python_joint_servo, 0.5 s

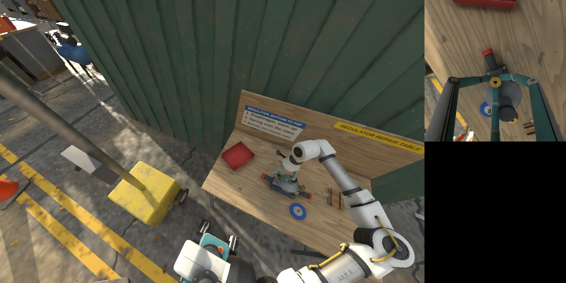R joints 111 46 -99 87 -79 94 -86, 577 -203 128, 0 0 -100, 59 -81 -1, 21, tips 0 -17 198, 16 8 199, -14 8 198. Torso joints 291. Base. Camera 118 24 945, 52 25 -82, 42 -91 0
arm.servo_j([1.938, 0.799, -1.726, 1.512, -1.378, 1.632, -1.493])
arm.gripper.move(0.021)
arm.move_thumb(0.000, -0.017, 0.198)
arm.move_index(0.016, 0.008, 0.199)
arm.move_middle(-0.014, 0.008, 0.198)
torso.move(0.291)
base.move(0.000, 0.000, 0.000)

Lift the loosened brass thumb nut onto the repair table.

arm.servo_j([1.981, 0.789, -1.705, 1.492, -1.350, 1.689, -1.446])
arm.gripper.move(0.006)
arm.move_thumb(0.000, -0.001, 0.193)
arm.move_index(-0.007, -0.004, 0.190)
arm.move_middle(0.006, -0.003, 0.190)
